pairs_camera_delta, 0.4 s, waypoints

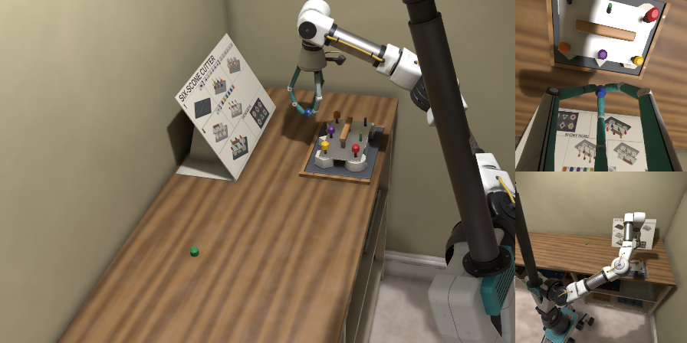R 149 -176 1812, -1 82 58, -61 45 -65, 17, tips 0 -16 199, 13 6 200, -13 7 199. Base. Camera 1074, -7 -80 -59

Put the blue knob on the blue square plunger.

position x=+155 y=-31 z=+19 grip=-15 thumb thumb_x=-1 thumb_y=+9 thumb_z=-3 index index_x=-10 index_y=-6 index_z=-3 middle middle_x=+11 middle_y=-9 middle_z=-5 | base forward=+0 left=+0 turn_left=+0.0
